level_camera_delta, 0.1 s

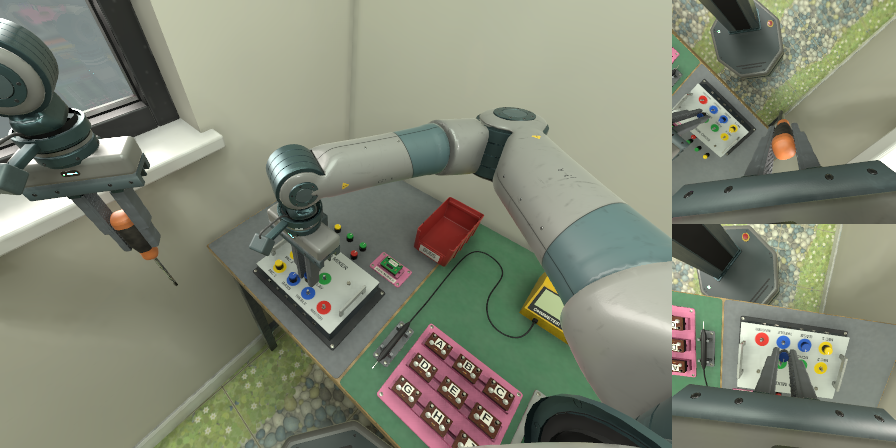R -55 527 320, 0 100 0, -72 0 69, 18. L -311 373 293, 0 100 0, -98 0 -22, 29. Base. Head -12 49. Camera 630, 0 75 66, 100 0 0

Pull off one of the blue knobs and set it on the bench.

R522498549500500500482 L500500500500500500471 B500500500 E500500
